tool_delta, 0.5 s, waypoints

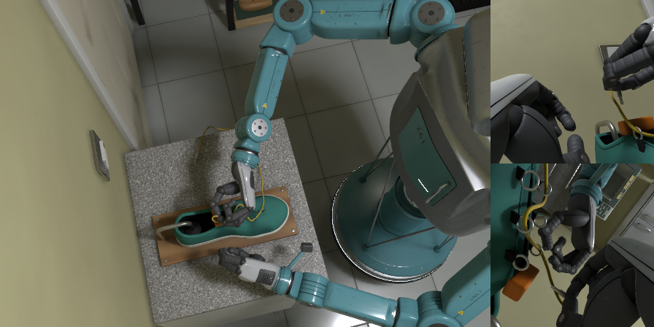R -86 1232 280, -78 19 -60, 60 -3 -80, 0, tips 17 39 106, 19 52 108, 7 45 62. L -69 1287 222, -75 39 53, 57 79 22, 1, tips 17 -36 106, 18 -59 108, 6 -44 74. Base. Camera 1400, -1 95 32, 100 2 0

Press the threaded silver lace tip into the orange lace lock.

R514499503499500496501t503517489i503484488m500500500 L500500500500500500499t500499500i500500500m500500500
